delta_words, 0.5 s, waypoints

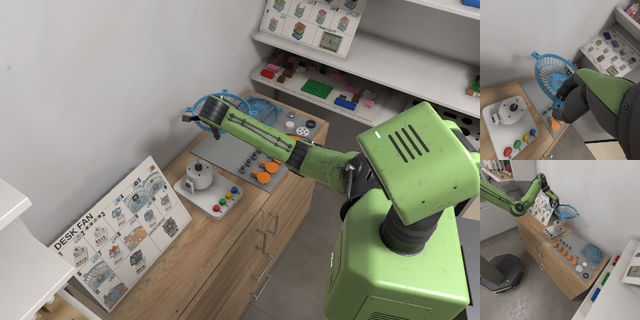R -64 892 925, 3 100 5, 9 -6 99, 21, tips 15 28 124, 23 63 125, 6 65 125, -11 43 56. Base. Camera 2041, 1 74 67, 100 -1 0

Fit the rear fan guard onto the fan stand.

R right 2 up 1 tipaway 0 close 15t502522493i498488496m499488495r500500500 B500500629
